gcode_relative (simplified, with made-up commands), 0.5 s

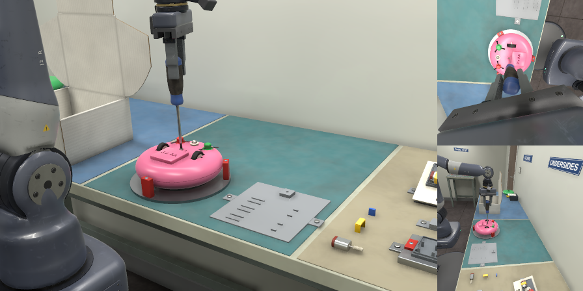R 427 -9 245, -3 -2 -100, -92 -38 4, 33. Base. Camera -317 -677 464, 74 57 -36, 59 -80 -5

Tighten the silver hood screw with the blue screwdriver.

G91 G1 X-3.0 Y0.5 Z-0.2 A0.0 B0.3 C-36.6 S23.7
